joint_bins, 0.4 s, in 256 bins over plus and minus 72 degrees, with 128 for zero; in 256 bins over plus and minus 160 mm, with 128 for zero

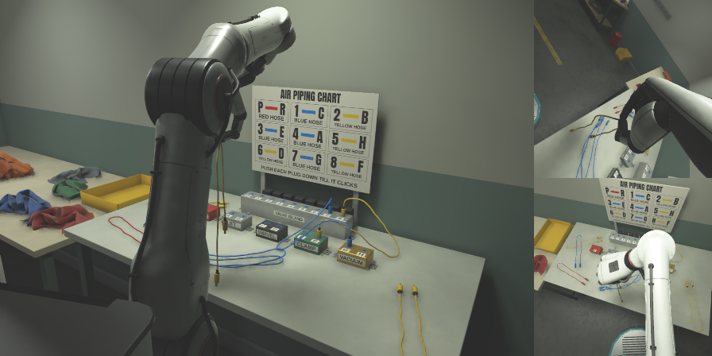R joints 4 10 71 -102 -120 125, 556 98 387, 12 0 -99, -8 100 -1, 0, tips 25 56 155, 27 74 157, 9 64 89, -15 61 79, -31 59 72. Torso joints 471. Base. Camera -350 -231 596, 93 21 -30, 23 -97 1

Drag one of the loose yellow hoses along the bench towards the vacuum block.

129 129 127 129 127 128 0 128 128 128 128 128 128 128 128 128 128 128 128 128 128 128 128 128 128 128
